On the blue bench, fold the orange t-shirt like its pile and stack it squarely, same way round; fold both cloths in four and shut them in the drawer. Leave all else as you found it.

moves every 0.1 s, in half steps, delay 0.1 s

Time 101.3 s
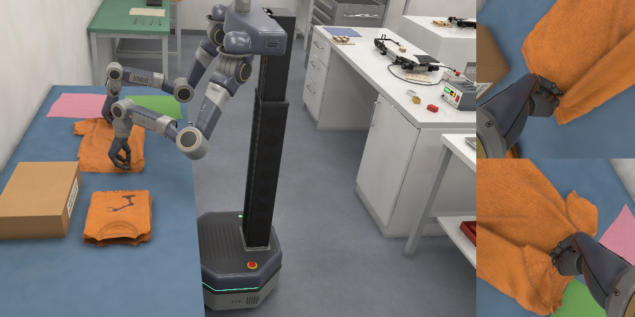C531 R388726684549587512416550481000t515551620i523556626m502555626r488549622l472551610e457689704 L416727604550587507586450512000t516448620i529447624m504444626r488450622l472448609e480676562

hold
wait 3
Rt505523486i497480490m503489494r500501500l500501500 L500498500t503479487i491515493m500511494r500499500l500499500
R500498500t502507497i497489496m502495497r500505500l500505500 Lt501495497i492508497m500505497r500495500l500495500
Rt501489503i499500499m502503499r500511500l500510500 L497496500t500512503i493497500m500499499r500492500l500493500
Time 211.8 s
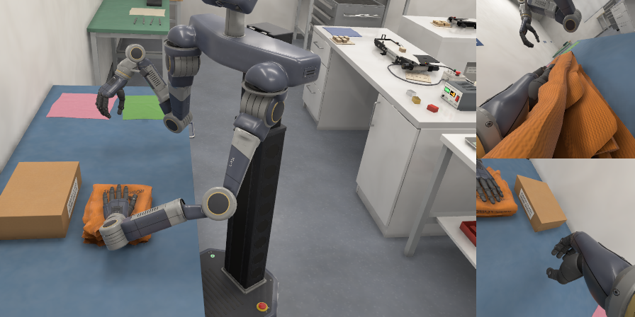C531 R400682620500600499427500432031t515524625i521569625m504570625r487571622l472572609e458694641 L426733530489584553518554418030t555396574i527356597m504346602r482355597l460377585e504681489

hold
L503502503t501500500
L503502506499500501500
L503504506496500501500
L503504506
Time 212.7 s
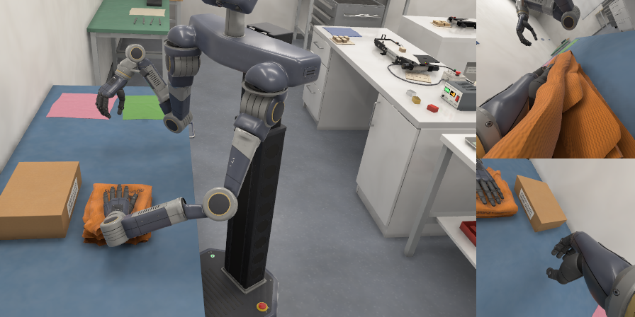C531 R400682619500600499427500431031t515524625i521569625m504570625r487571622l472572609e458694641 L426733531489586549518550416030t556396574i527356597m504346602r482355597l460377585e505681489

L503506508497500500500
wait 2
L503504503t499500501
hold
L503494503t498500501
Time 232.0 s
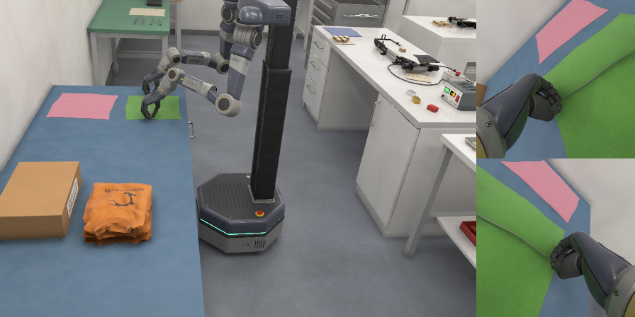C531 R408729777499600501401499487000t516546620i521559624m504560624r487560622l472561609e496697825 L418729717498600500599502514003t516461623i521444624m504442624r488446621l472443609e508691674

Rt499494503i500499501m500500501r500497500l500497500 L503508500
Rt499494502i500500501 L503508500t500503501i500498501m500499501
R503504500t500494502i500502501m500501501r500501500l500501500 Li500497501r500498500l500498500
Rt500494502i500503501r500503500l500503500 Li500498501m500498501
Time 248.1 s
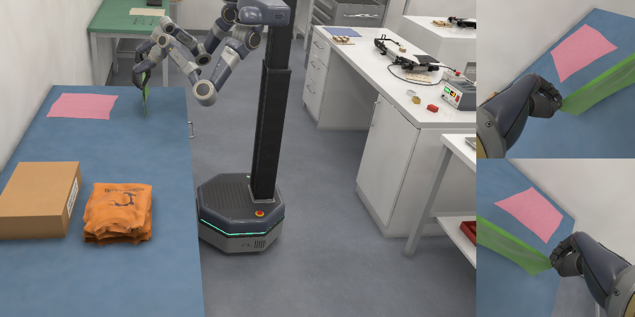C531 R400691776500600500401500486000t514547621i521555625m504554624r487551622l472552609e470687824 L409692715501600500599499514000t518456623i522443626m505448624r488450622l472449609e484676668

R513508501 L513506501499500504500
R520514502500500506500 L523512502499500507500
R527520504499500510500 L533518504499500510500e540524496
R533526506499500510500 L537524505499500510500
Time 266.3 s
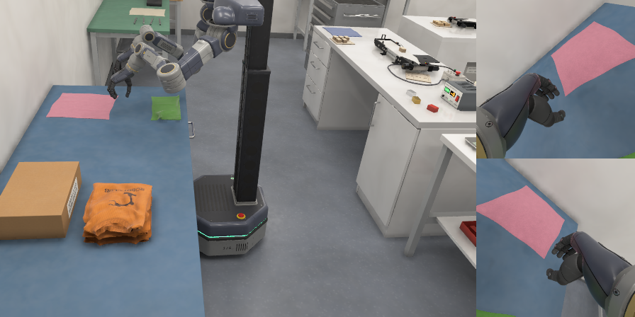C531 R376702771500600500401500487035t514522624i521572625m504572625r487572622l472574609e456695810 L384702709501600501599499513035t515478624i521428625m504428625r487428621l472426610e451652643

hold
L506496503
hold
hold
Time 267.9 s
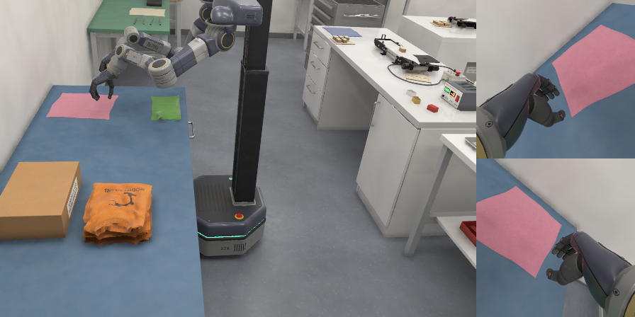C531 R355706770501600500401501490035t514522624i521572625m504572625r487572622l472574609e441688810 L361706708501600500599499510035t515478624i521428625m504428625r488428621l472426610e441650652

R419514497500504503500 L414512497501504501500e461494549
R419514497500504503500 L414512497e460492556
R424514499 L416512497500502503500e462496563
R439510500499502501500 L435510498e468496556
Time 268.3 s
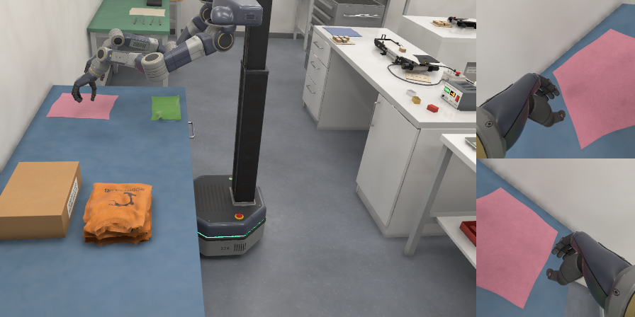C531 R336709769501600500400501492035t514522624i521572625m504572625r487572622l472574609e429679808 L341709707501600501600499508035t515478624i521428625m504428625r488428621l472426610e432648664

R460506498 L456506499500502503500
R482500499500502503500 L479500499
hold
L504498499499500501500
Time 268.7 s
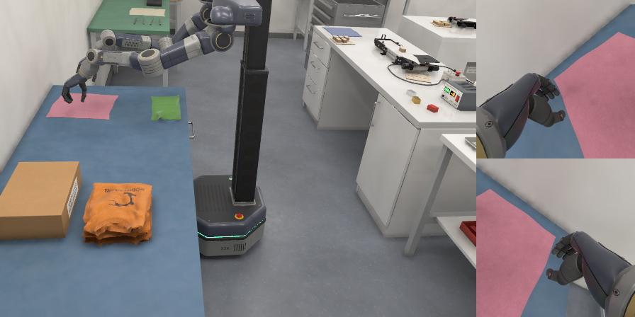C531 R331710769500600500400500493035t514522624i521572625m504572625r487572622l472574609e426675806 L335710707500600501600500507035t515478624i521428625m504428625r488428621l472426610e430648669

hold
hold
hold
R503510500 L501510501
R506522500 L504522501t500499500i500501500m500501500
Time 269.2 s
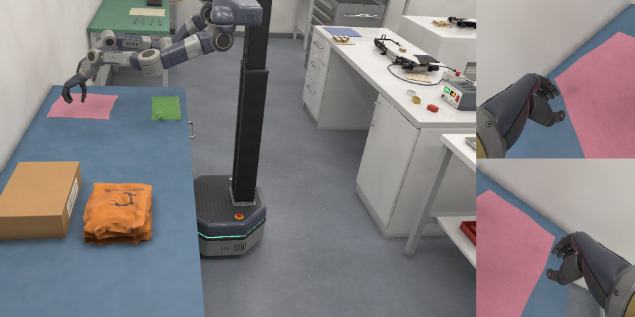C531 R330711769500600500400500493035t514522624i521572625m504572625r487572622l472574609e426676806 L335711707500600500600500507035t515478624i521428625m504428625r488428621l472426610e430648669

R507538498 L506536503
R506548497t501501500 L506546500m501500500r500501500l500501500
R506552500t501500500i500499500 L506550500m500501500
R506550500 L503550500
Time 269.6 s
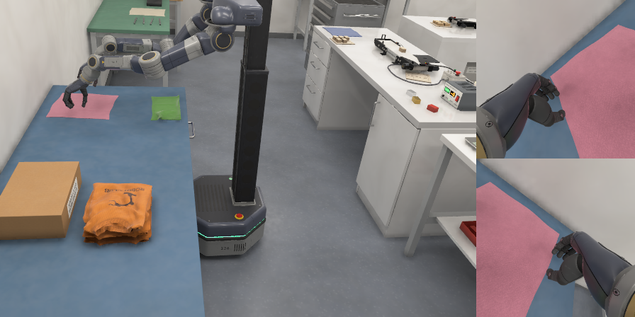C531 R331720769500600500400500493035t515522624i521572625m504572625r487572622l472574609e429678805 L336720707500600500600500507034t515478624i521429625m504428625r488428621l472426610e430653672

R506540500 L504540501
R506526500 L506524500
R504512499 L504510501
L503502500
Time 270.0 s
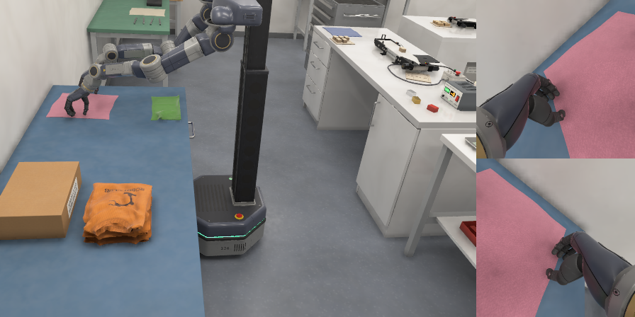C531 R332728769500600500400500493034t515522624i521571625m504572625r487572622l472574609e430679804 L336728708500600500600500507033t515478624i521429625m504429625r488429621l472426610e431656675

hold
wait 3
L503496500
hold
L504496499
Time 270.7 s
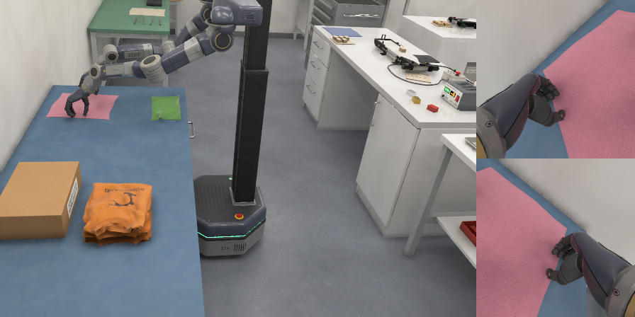C531 R332728769500600500400500493034t515522624i521571625m504572625r487572622l472574609e430679804 L336728708500600500600500507033t515478624i521429625m504429625r488429621l472426610e431656675

hold
hold
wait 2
R503500500 L503502500
R503502500 L503504500
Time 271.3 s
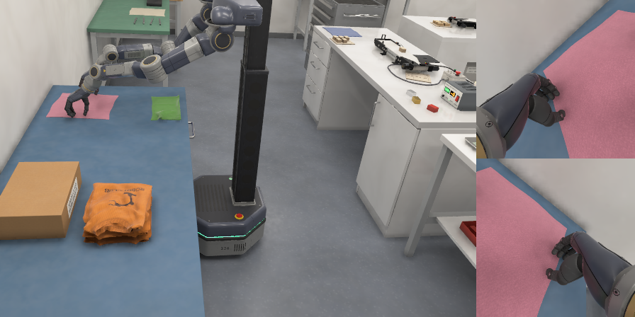C531 R332728769500600500400500493034t515522624i521571625m504572625r487572622l472574609e430679804 L336728707500600500600500507033t515478624i521429625m504429625r488429621l472426610e431656674

L501504501
R503500500 L503504500
R503502500 L504506501m500499500
Rt500505500i500498500m500499500r500494500l501494500 L504508501t500496500i500502500m500501500r500506500l500506500
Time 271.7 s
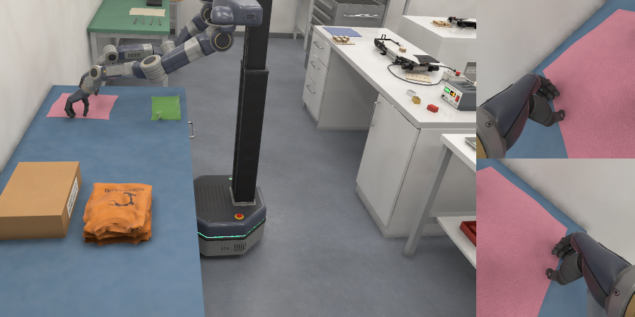C531 R332729769500600500400500493034t515522624i521571625m504572625r487572622l472574609e430679804 L336729707500600500600500507033t515478624i521429625m504430625r488429621l472426610e431656675

R501502501t501516497i500492499m500496499 L506508500500500500500t501487497i500507498m500503499
R500504500t502526492i500487497m500493498 L504508499t502478494i500511497m500506498
R500504500t502524492i500487497m500492498r500496500l500497500 Lt502479494i500511498m500506499r500503500l501503500
R503504500t501509497i500494498r500496500l500496500 L504506499t501490497i500506499r500502500l501503500
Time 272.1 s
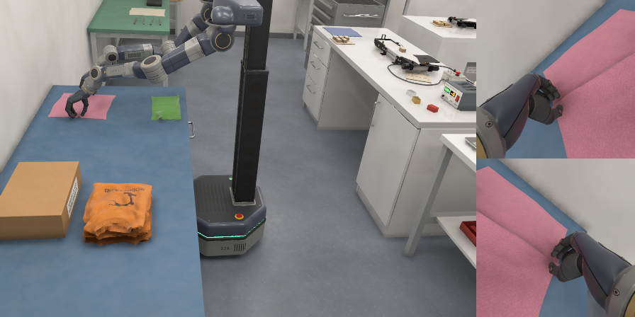C531 R332729769500600500400500493003t517545618i521559623m504565623r487566622l473568609e430679804 L336729707499600500600501507006t516459620i521439623m504435623r488435621l472433610e431657675

Rt499496503i500500501m500498501r500496500l500496500 Lt500502501i500501500r500504500l500504500
R504502501t499492504i500501501r500496500l500496500 L507506498t499507503i500499501m500500501r500504500l500504500
R501504501t499491503i500502501l500497500 Lt499508504i500498502
Rt499494502i500502501m500500501r500496500l500496500 L506508500t499507503i500497502m500499502r500502500
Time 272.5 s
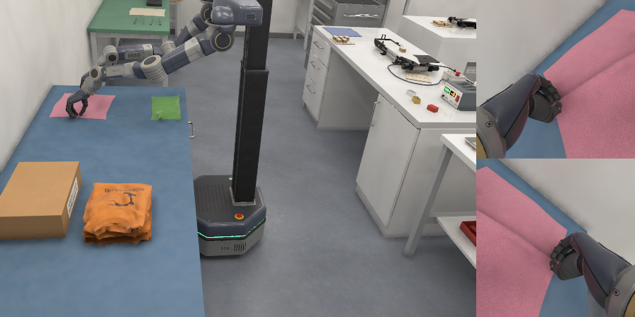C531 R332729769499600500400499493007t516539622i521559624m504563624r487561622l473563609e430679804 L336729708499600500600501507008t516462622i521440624m504437623r488439621l472437610e431657675

Rt499495502 Lt500505502r500502500l500502500
R503506500i500502501r500499500l500499500 Lt500504501r500501500l500501500
Rt500494502i500504501m500502501r500504500l500504500 Lt500506501i500495501m500498501r500497500l500497500
Rt500491502i500506501m500504501r500508500l500508500 L504508499t499508501i500494501m500496501r500493500l500493500
Rt500490502i500507501m500505501r500508500l500508500 Lt499508502i500494501r500493500l500493500
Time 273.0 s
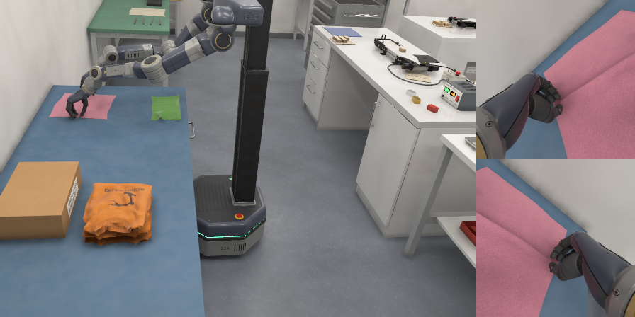C531 R332729769499600500400499493010t515537623i521561624m504562624r487561622l472563609e430679804 L336729708499600500600501507013t515466623i521439624m504437624r488439621l472437610e431657675

R504506501t500489502i500506501m500505501 Lt500507501i500494501m500496501
Rt500490501i500504501m500504501 Lt500507501m500496501
R503506503t500493501i500500501m500500501r500498500l500499500 Lt500500501i500499500m500499500r500506500l500506500
Rt500502500i500499500r500495500l500495500 Lt501493499i500503500m500501500
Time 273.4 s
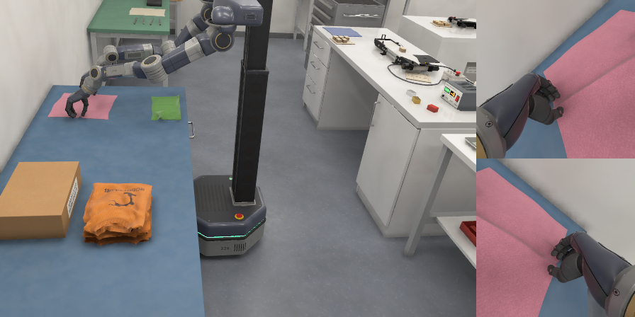C531 R332729769499600500400499493024t515529624i521567625m504567625r487567622l472569609e430679804 L336729708499600500600501507022t515471624i521434625m504434625r488433621l472431610e431656676

Rt501511498i500496499m500498499 Lt501484496i500507498m500504499
Rt501520495i500492497m500496498 L504508499t502477492i500511497m500506498
R503506500t503526491i500488496m500494498 Lt503476490i500513496m500507498
Rt503524490i499488496m500493498r500499500l500499500 Lt502485493
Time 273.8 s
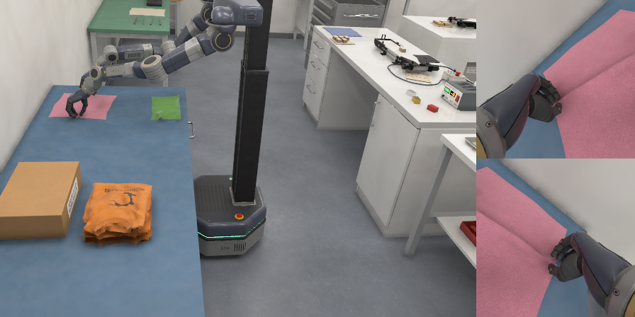C531 R332729769499600500400499493007t516540621i521561624m504564624r487563622l472564609e430679804 L336729708499600500600501507000t516455620i521441623m504439623r488439621l472437610e431657675

Rt502516493r500498500l500498500 Lt501490496i500508498r500501500l500501500
Rt501509496i499492498m500498500r500497500l500497500 L506508500t501496499i499506498m500501500r500502500l500502500
Rt501504499i500494499m500500501 Lt501502502i499504499m500500501r500503500l500503500
R503504503t501499501i500496500m500501501r500498500l500498500 Lt500505503i500502500
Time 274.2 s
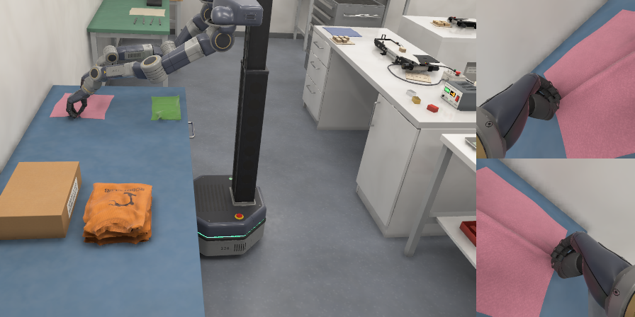C531 R332729768499600500400499493000t515548619i520560624m504559623r487560622l472562609e430679804 L336729708499600500600501507000t516451618i521442623m504441623r488441621l472439610e431657675

Rt500497502i500498500m500501501r500498500l500498500 Lt500507503i500500501m500499501r500502500l500502500
Rt500496502i500499500m500501501r500498500l500498500 Lt500507503i500499501r500502500
Rt500496502 Lt500506502m500498501r500501500
R501506501t500494502i500501501m500501501r500501500l500501500 Lt500506502i500498501r500499500l500499500
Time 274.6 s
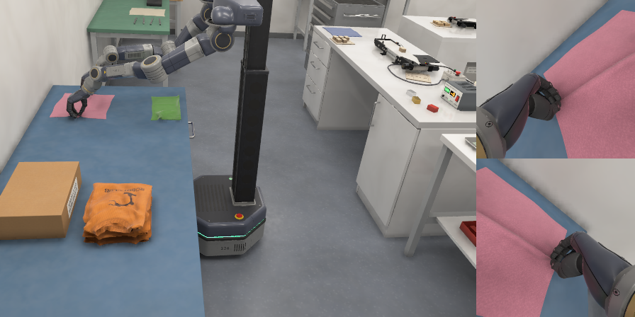C531 R332729769499600500400499493001t515543622i520559624m504559624r487558622l472559609e430680804 L336729708499600500600501507001t515458622i521443624m504442623r488444621l472441610e431657675

Rt500493502i501504501m500502501r500499500l501500500 Lt500504501i500496501m500497501r500499500l500500499
Rt500501500i501500500m500501501l500499500 L506510497t501495499i500501500m500500501
Rt501510497i500496499m500498500 Lt502486495i500505499m500502500r500501500
Rt502514495i499493498m500497499 L504510499t502481492i500508497m500504499
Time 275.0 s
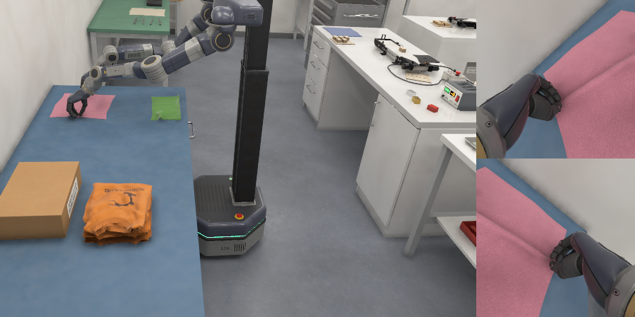C531 R332729769499600500400499493000t515543622i521558624m504559624r487557622l472559609e430679804 L336729708499600500600501507000t516455621i521444624m504442624r488443621l472441609e431657676

R503504500t503521490i499489496m500495498 Lt503475487i499513495m500506498l500501501
Rt503523488i499487495m500494498r500499500l500499500 Lt503480489m500505498r500501500
Rt505528483i499483493m501493497 Lt505477486i499515494m500506498r500501500
Rt506527484i499482493m501492497 Lt506477486i500517493r500502500l501502500
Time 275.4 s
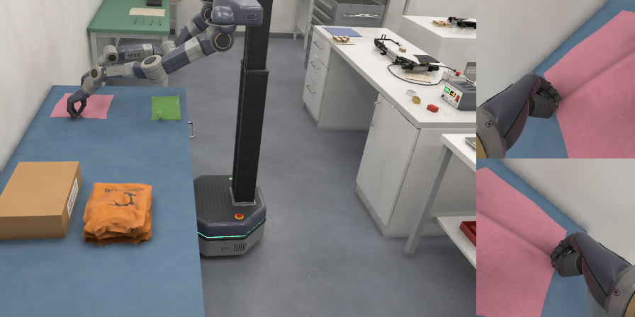C531 R332729769499600500400499493000t514551619i520558624m504558624r487556622l472558609e430679804 L336729708499600500600501507000t514449619i520444624m504445623r488444621l472442610e431657676

R501506501t506524485i500481492r500499500 Lt506477486m501506498
R500500500500500500500m500491496l500499500 L500500500500500500500t501511506i500498502m500499503r500503500l500504500
Rt506524485i499480492m500490496r500498500l500498500 Lt500510506i498499502m500501502r500505500l500506500
Ri497485493 Li497501502m500502502l500506500
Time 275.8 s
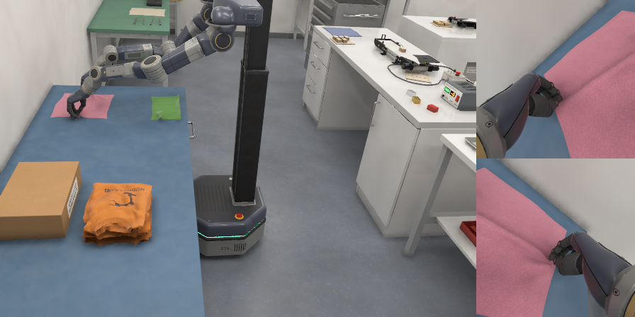C531 R332729768499600500400499493000t514558616i522552623m503556624r487555622l472557609e430679804 L335729708498600500600501507000t514450621i522444625m504446625r488447622l472446610e431657676

Lt501504503i499504500m500504500r500505500l500505499
Ri499486493 Lt501503503i499506500m500505500r500504500
Rt504513491i496490495m501494497r500499500l501499500 L506504497t501502502i500507499m500506500
Rt503508495i496494498 Li499508498
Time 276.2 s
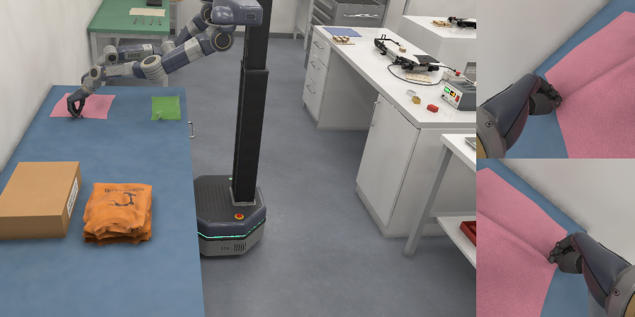C531 R332729769499600500400499493000t516568611i523545620m504550621r487554622l472556609e430679804 L335728708498600500600502507000t514452624i522445627m503450626r487453622l472451609e431656675

Rt499476514i498509506m500502504r500495500l500495500 Lt502489496i498513495m501507497
Rt501477514i500507505r500494500l500495500 Lt504472487i497521491m501510495
Rt502479512i500503503m501500503l500495500 Lt507459476i496528486m502513492
Rt502481510i499498501m501496501
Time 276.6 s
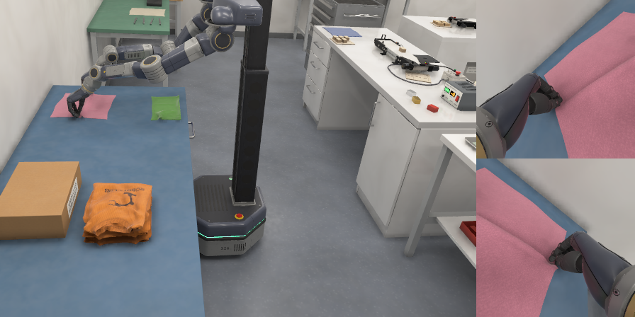C531 R332729769499600500400499493000t514566615i522552625m503551625r487548622l472550609e430679804 L335728708498600500600502507000t513449623i522448626m502452626r487453622l472451609e431656675

Ri499496499 Li496526487m503512493
Rt502483509m501499500 Lt507466478
Rt503496502i498487495m501494497
Rt505509493i497481491m502490494 Lm501512493
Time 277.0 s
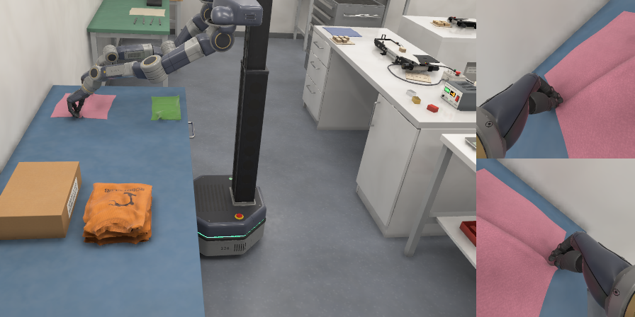C531 R331729768499600500400499493000t514565616i522552626m503550626r487547622l472549609e430679804 L335729707499600500600501507000t514446622i523449626m504453625r487453622l472451609e431656675

Rt506515488i496476488m502488493
Rt505514489i496478489
Ri497480490
Rt506513490
